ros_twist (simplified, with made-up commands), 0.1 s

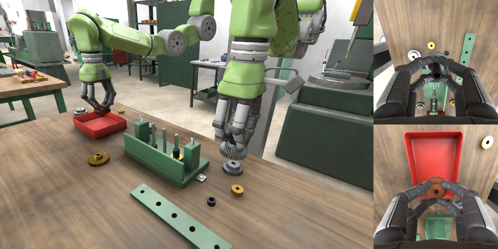R 519 -305 939, -1 1 -100, -100 0 1, 15, tips 20 -14 146, 18 17 146, -18 7 144, -18 -5 143. L 513 196 993, 0 0 -100, 100 -1 0, 9, tips 20 11 146, 18 -14 146, -18 -5 143, -18 7 144. Base. Camera 832 311 1176, -72 -54 -44, -61 79 3

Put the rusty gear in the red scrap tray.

right_twist: {linear: {x: -0.001, y: -0.009, z: -0.016}, angular: {x: 0.00, y: 0.00, z: 0.00}}
right_gripper: {position: 0.000}
right_thumb: {thumb_x: -0.016, thumb_y: -0.001, thumb_z: -0.013}
right_index: {index_x: 0.000, index_y: 0.000, index_z: 0.000}
right_middle: {middle_x: 0.000, middle_y: 0.000, middle_z: 0.000}
right_ring: {ring_x: 0.000, ring_y: 0.000, ring_z: 0.000}
left_twist: {linear: {x: 0.000, y: 0.000, z: 0.000}, angular: {x: 0.00, y: 0.00, z: 0.00}}
left_gripper: {position: 0.000}
left_thumb: {thumb_x: 0.000, thumb_y: 0.000, thumb_z: 0.000}
left_index: {index_x: 0.000, index_y: 0.000, index_z: 0.000}
left_middle: {middle_x: 0.000, middle_y: 0.000, middle_z: 0.000}
left_ring: {ring_x: 0.000, ring_y: 0.000, ring_z: 0.000}
cmd_vel: {linear: {x: 0.000, y: 0.000}, angular: {z: 0.00}}
